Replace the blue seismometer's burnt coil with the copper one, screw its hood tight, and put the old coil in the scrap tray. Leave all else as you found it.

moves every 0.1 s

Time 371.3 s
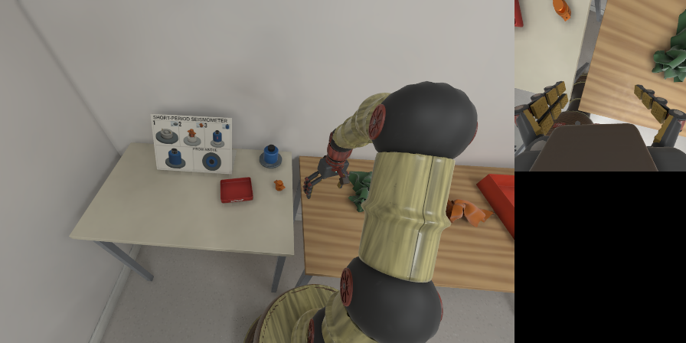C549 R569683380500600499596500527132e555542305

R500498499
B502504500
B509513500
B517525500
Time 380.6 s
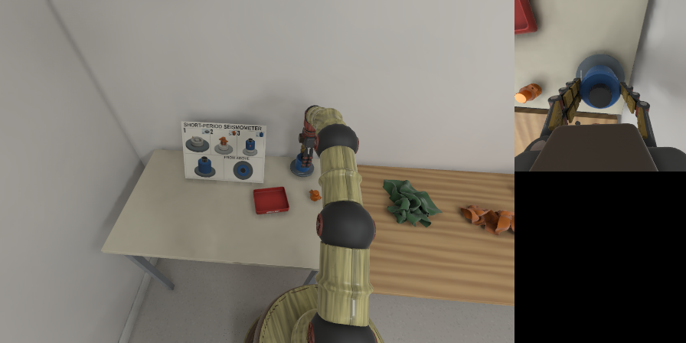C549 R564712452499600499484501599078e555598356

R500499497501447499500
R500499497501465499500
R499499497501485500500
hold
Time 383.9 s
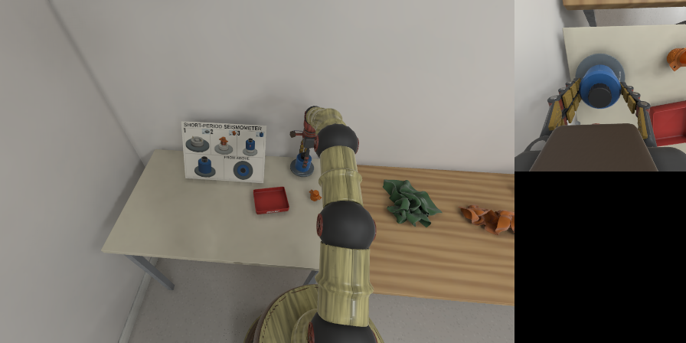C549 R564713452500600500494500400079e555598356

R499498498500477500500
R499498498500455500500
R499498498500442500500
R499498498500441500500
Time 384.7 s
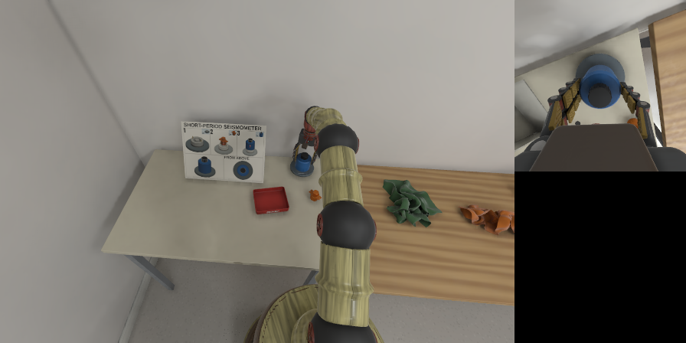C549 R564713452500600500596500473079e555598356

R499498497499441499500
R499498497500441499500
R499498497500441499500
R499498497500440499500
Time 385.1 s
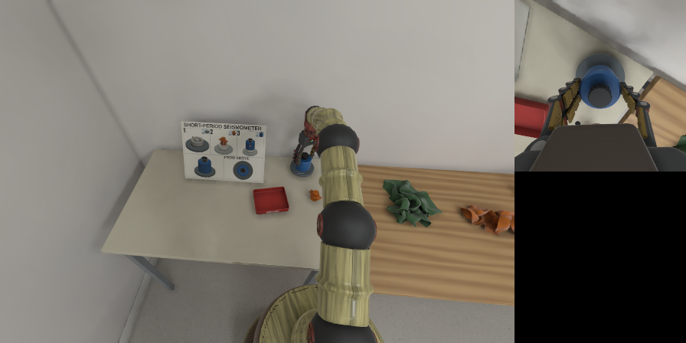C549 R564713452499600500585501553079e556598356

R499498497500440499500
R499498497500441499500
R499498497500441499500
R499498497501441499500
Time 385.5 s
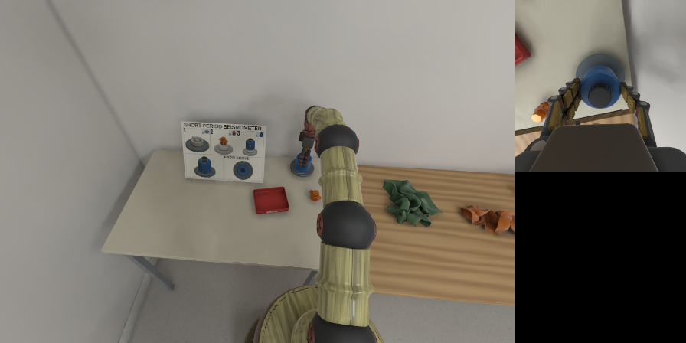C549 R564712452499600499517501599079e556598356

R499498497501441499500
R499498497501445499514
R499498497501464499512
R499498497501485500500
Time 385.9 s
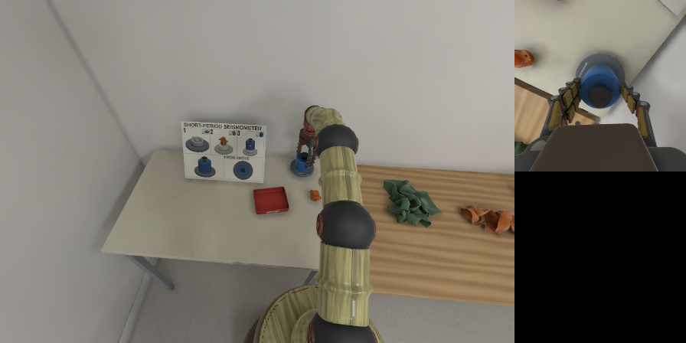C549 R564712452500600499448501585079e555598356

hold
hold
hold
hold
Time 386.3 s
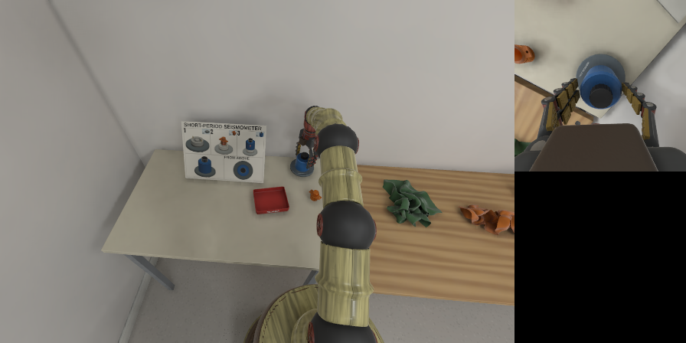C549 R564712452500600500446500584091e555598357

hold
hold
hold
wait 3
R499498498500504500500
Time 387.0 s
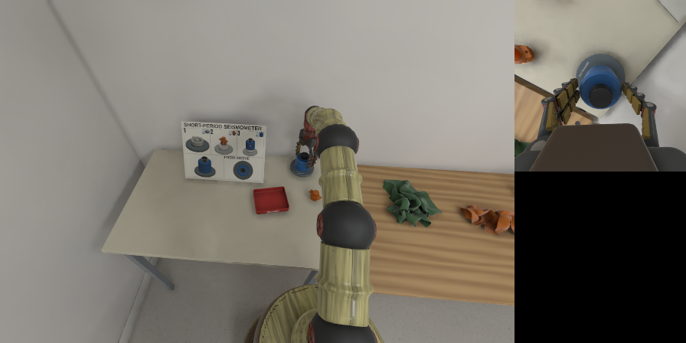C549 R564712452500600500446500584091e555598356

R499498498500523500500
R499498498500544500500
R500498499500557500500
R500498499500559500500
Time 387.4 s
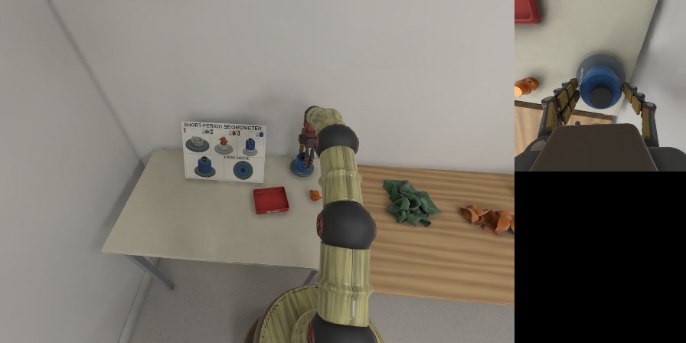C549 R564713452500600500495500600091e555598356

R500498498500559500500
R499498498500559500500
R499497498500560500500
R499497499500559500500
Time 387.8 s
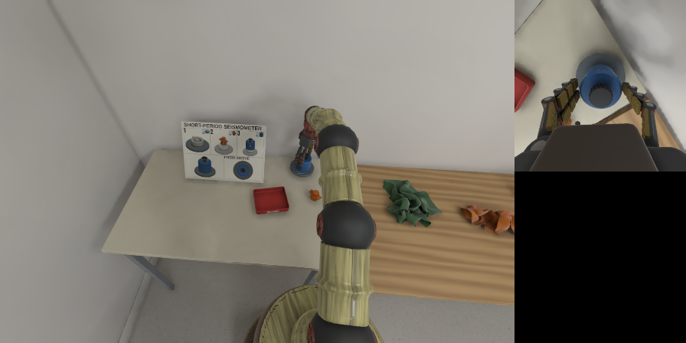C549 R564713452500600500571500571091e555598356

R499498499500559500500
R499498498500559500500
R500498498500559500500
R500497498500559500500
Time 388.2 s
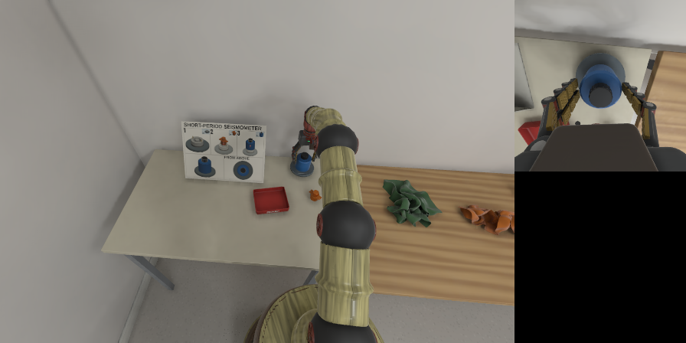C549 R564712452500600500600500495091e555598356

R500498498500559500500
R499498499500559500500
R499498499500559500500
R499498498501559500479
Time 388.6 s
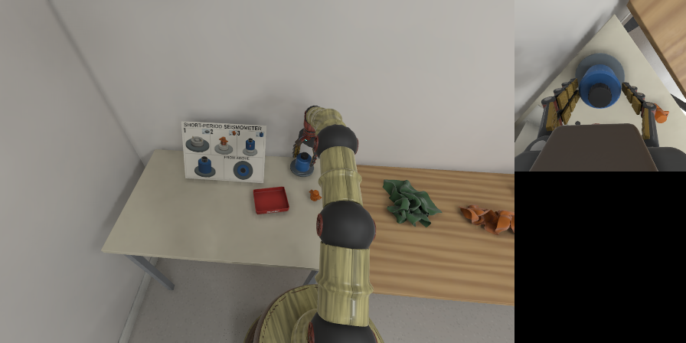C549 R564712452500600499563499422091e555599357

R499498498501559500500
R499498498500555500500
R499498498500536500500
hold
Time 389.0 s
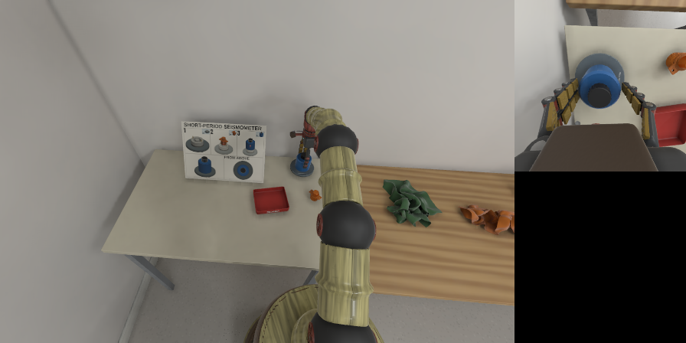C549 R564713452500600499496499400088e555598357

hold
R499497498500496500500
R499498497500477500500
R499498497500455500500
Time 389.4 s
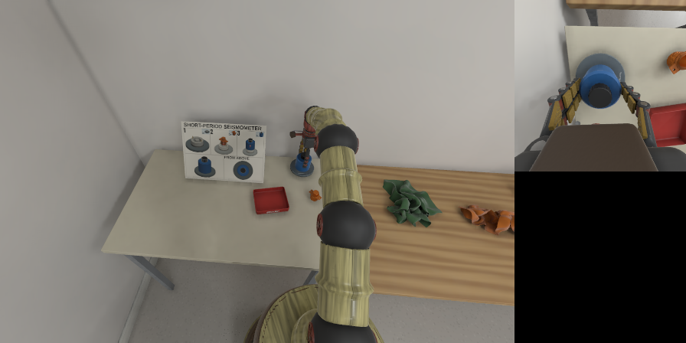C549 R564713452500600500506500400079e555598356

R499498497500443500500
R499498497500440500500
R499498498500440499500
R499498498500440499500
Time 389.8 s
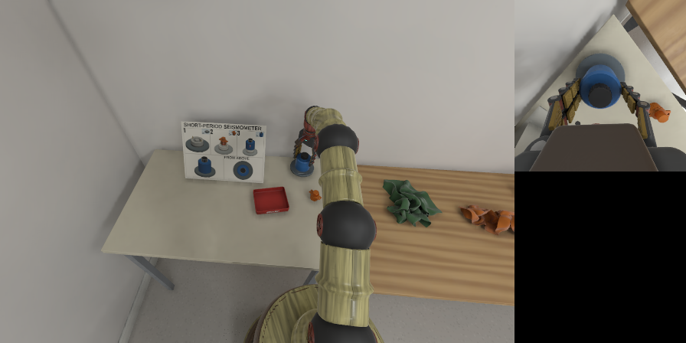C549 R564712452500600500577500436079e555598356

R499498498499440500500
R499498498499441500500
R499498498499441499500
R499498498500441499500
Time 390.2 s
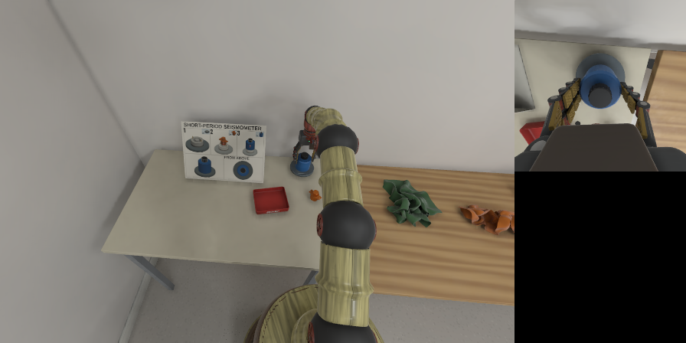C549 R564712452500600500599500514079e555598356

R499498498500441499500
R499498498500441499500
R499498498500441499500
R499498498500440499500
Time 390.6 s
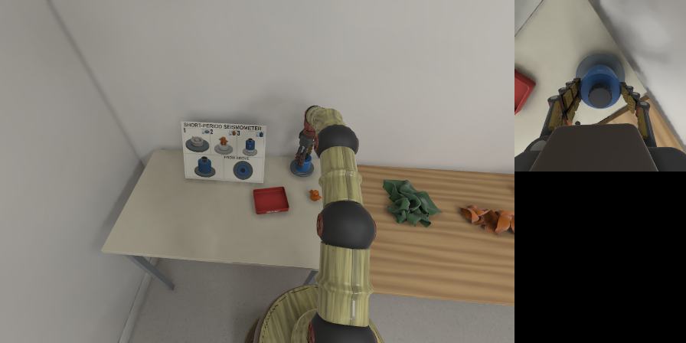C549 R564712452500600499556501583079e555598356

R499498497500440499500
R499498497500441499500
R499498497500441500500
R499498497500445500514
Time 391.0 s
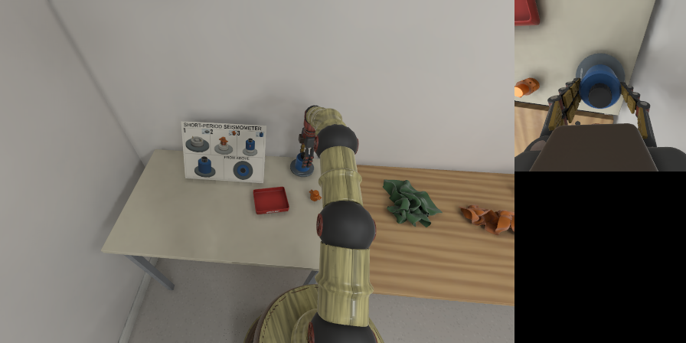C549 R564712452500600499476501597079e555598356

R499498497500464500512
R499498497501485500500
hold
hold
